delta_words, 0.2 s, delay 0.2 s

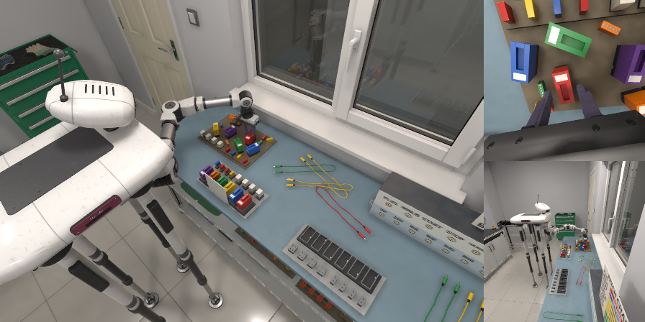R -65 1037 1131, 1 100 1, -80 0 59, 44. Base. Camera 1127, -8 75 66, 99 10 0

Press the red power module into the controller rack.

R down 9 tipaway 0 B500500500
